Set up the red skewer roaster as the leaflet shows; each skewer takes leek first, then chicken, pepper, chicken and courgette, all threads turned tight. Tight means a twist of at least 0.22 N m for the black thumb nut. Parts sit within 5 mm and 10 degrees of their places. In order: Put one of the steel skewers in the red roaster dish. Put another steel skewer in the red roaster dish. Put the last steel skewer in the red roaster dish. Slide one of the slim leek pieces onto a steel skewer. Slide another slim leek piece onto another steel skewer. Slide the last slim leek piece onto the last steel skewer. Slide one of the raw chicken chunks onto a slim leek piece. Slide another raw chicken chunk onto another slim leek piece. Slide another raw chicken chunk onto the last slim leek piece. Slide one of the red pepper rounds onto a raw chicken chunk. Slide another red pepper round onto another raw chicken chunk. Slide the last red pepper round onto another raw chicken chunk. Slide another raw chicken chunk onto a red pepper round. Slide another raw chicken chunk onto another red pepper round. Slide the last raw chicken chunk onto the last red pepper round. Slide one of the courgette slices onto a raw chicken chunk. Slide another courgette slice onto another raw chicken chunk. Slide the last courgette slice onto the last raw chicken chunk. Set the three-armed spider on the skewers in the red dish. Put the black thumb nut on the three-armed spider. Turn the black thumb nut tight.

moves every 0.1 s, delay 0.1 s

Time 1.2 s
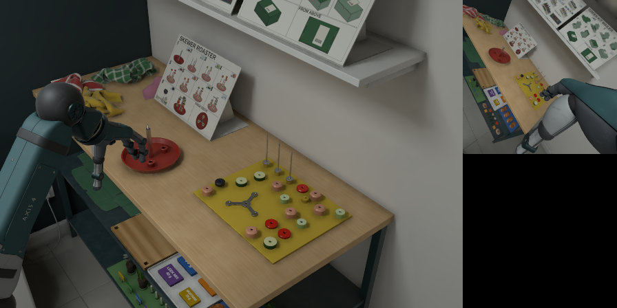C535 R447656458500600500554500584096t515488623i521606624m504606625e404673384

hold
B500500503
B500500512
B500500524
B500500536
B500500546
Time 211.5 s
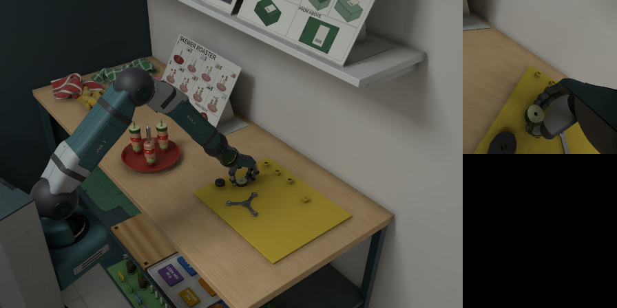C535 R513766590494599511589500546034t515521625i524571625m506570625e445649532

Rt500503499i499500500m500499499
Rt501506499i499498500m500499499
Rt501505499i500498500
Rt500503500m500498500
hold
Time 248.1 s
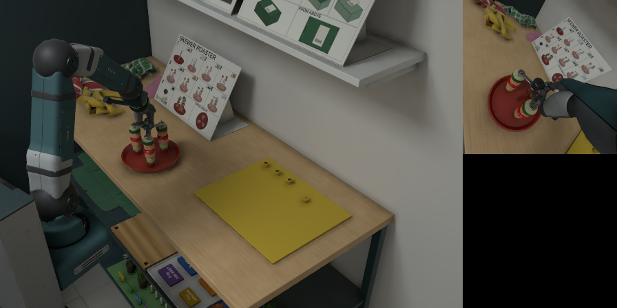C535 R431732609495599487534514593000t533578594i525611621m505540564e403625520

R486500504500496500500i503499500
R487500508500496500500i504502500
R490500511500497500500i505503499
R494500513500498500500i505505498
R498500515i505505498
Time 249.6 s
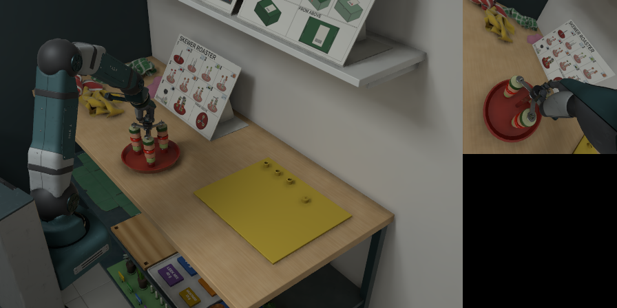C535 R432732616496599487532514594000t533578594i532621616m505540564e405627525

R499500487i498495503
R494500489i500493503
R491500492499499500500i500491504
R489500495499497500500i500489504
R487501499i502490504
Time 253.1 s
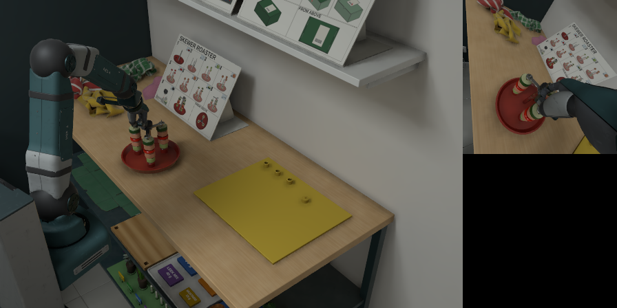C535 R426732611496599487529514595000t533578594i528602624m505540564e402626521

R503500514i501509497
R507500513500501500500i499510497
R511500509500502500500i499511496
R514500506500503500500i498510496
R516499501501504500500i495510496
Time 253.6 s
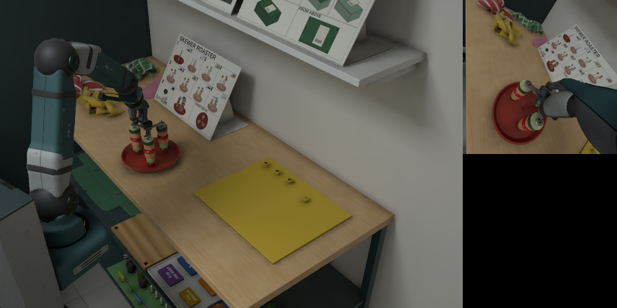C535 R427732617496599486528514595000t533578594i533610621m505540564e404628526

R515499496501504500500i496505498
R512499492500503500500i495503499
R509500490500503500500i496498501
R505500489i497497502
R501500488i499495502
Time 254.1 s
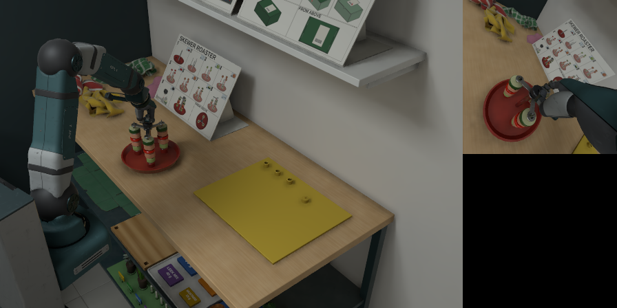C535 R433732615495599487533513593000t533578594i527619617m505540564e405627524

R498500488i500495502
R495500489i500496501
R491500491499499500500i501495502
R488500495499498500500i502494502
R487500499500497500500i504494503
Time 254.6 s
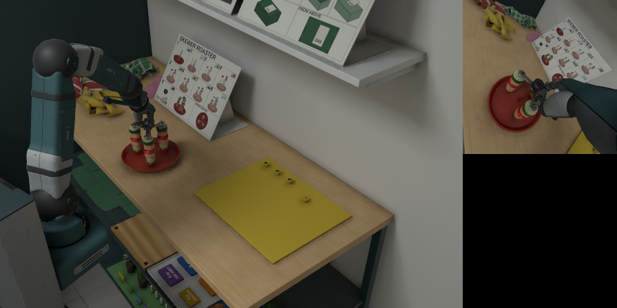C535 R431732610495599487534514593000t533578594i523616618m505540564e403625520

R486500503500496500500i506494503
R486500508i507495502
R489500512499496500500i506497501
R493500514i506500500
R497500514i505502500
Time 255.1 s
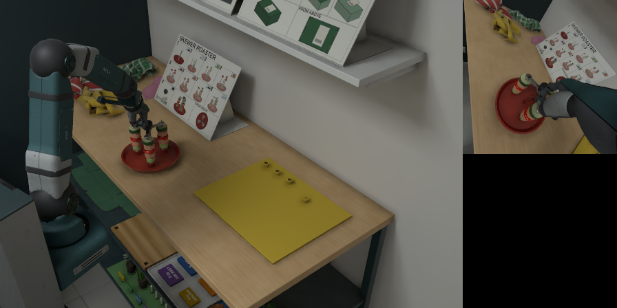C535 R427732611496599487530514594000t533578594i527602623m505540564e402626521

R501500514i504506498
R505500512i503509498
R509500510501501500500i502510497
R512500506501502500500i500510497
R514499502501503500500i497509497
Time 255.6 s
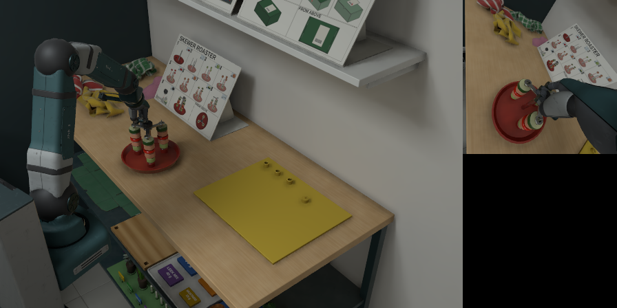C535 R428733617496599486529514595000t533578594i536605623m505540564e404628526

R515499498500504500500i495507498
R513499493i494503499
R510500490500503500500i494499501
R506500487i494497502
R503500487500502500500i493492504
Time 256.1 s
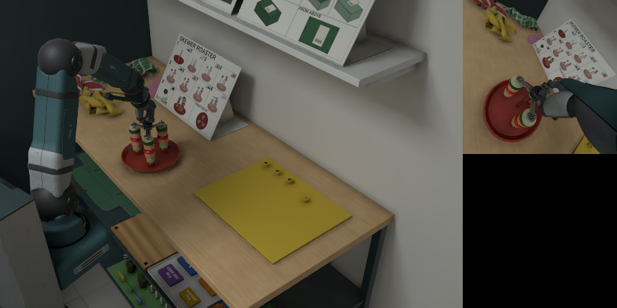C535 R432732616496599487532514594000t533578594i533619617m505540564e405627525

R501500491i494490505
R499500496i497489505
Ri499492503
Ri502494502
R499500500i502496501
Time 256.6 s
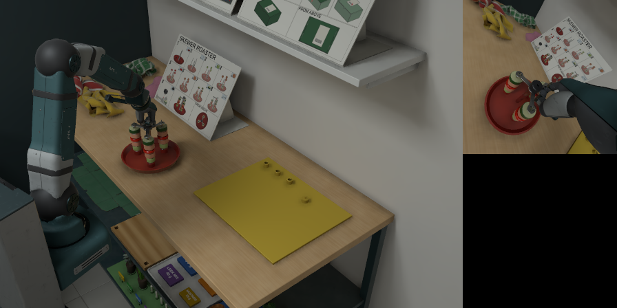C535 R433732612495599487534514593000t533578594i524610621m505540564e404626522

R497500496i501498501
R494500493500499500500i502499500
R491500493500498500500i502500500
R489499495500498500500i503501500
R488500499500497500500
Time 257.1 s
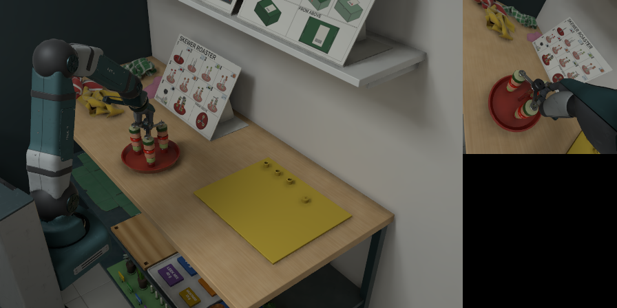C535 R431732609495599487533514593000t533578594i525607622m505540564e403625520

R488500503500497500500i504502499
R489500508500497500500i504502499
R491500511500497500500i505503499
R495500513i505505498
R498500514i505508497
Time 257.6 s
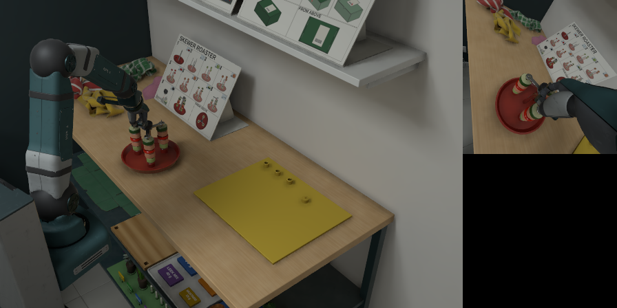C535 R427732611496599487529514595000t533578594i528602624m505540564e403626521

R502500514i502510496
R506500512i501508497
R510499509500502500500i500508497
R512499506i499507498
R514499502501503500500i497506498
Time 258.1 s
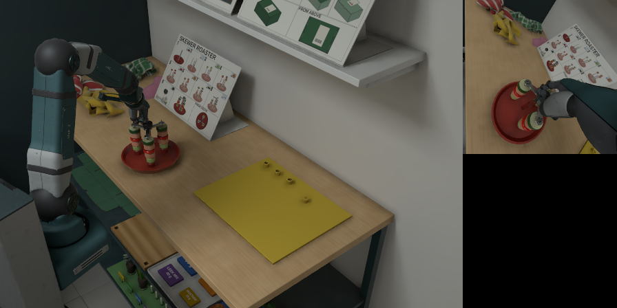C535 R428732617496599486529514595000t533578594i535611620m505540564e404628526

R514500497501503500500i495503499
R512500493500503500500i495501500
R509500490500503500500i495500500
R506499488i494498501
R503499486500502500500i494496502
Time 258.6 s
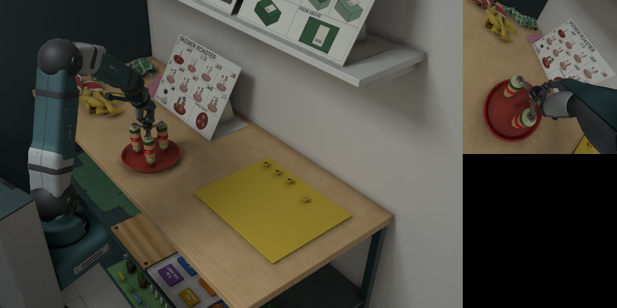C535 R433732615495599487533514593000t533578594i531620616m505540564e405627524

R504500486500502500500i496493504
R505499487500502500500i498491505
R504493492i500490505
R502485497i502495502
R498480501i503498500
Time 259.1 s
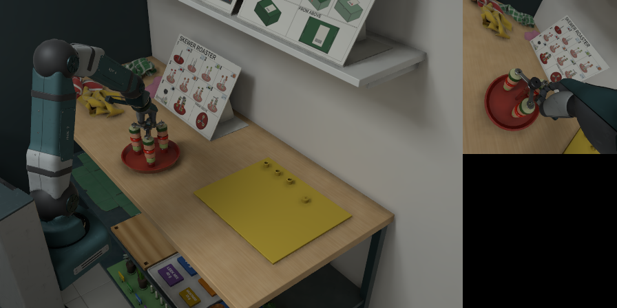C535 R434731610495599487535513593000t533578594i526611621m505540564e404626520

R495479504500499500500
R496486504
R499495501
hold
hold
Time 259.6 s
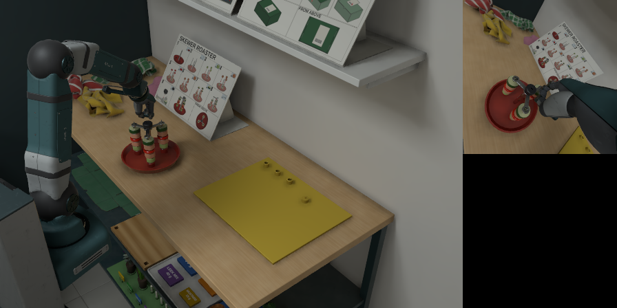C535 R433724611495599487535513593000t533578594i529609621m505540564e402625517

hold
Rt499494508i499500501m500499504
Rt497473524i496499502m500500524
Rt490436531i494497502m500526552
Rt487426521i494496502m499559553
Rt486440505m499557533
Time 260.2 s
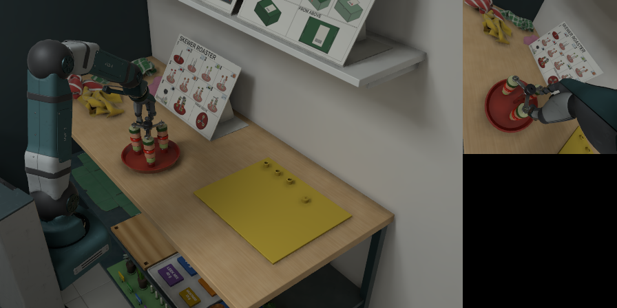C535 R433724610495599487535513593049t525522627i523607623m505564617e402624517

Rt490466496m499536508
Rm500518499
Rm500510499
hold
Rt500505501i500492501m500493500
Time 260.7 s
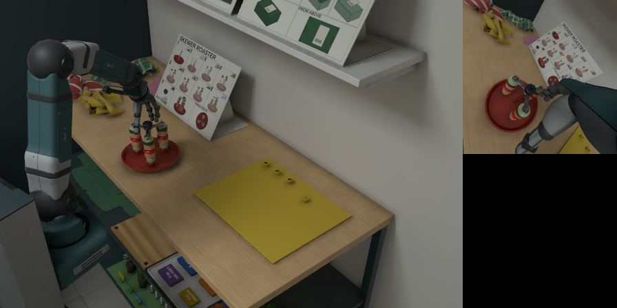C535 R433724610495599487535513593096t515488623i521606624m504605625e402624517

R500500502500497498500t500511501i500484501m500488500
R499501505501493496500t500515501i500485501m500488500
R498502508502490494500t500513500i500488500m500488500
R497503509503488492500t500512500i500488500m500488500
R496503510503486491500t500512500i500488500m500488500
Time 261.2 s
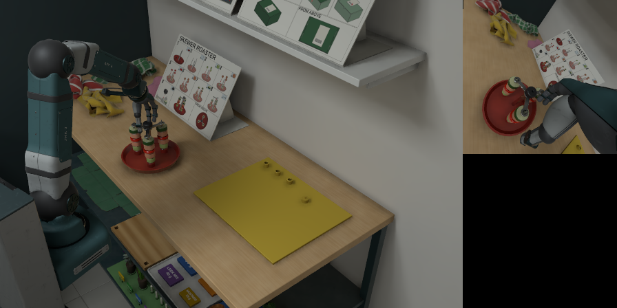C535 R433724613503599489525510596068t515505624i521586625m504589625e402625517

R496503510503485490500t500512500i500489500m500488500
R496503511503485490500t500510500i500495500m500493500
R496503511503486490500t500503500i500497500m500495500
R496503511503486490500t500502500m500497500
R496503510504486489500t500503500i500496500m500498500
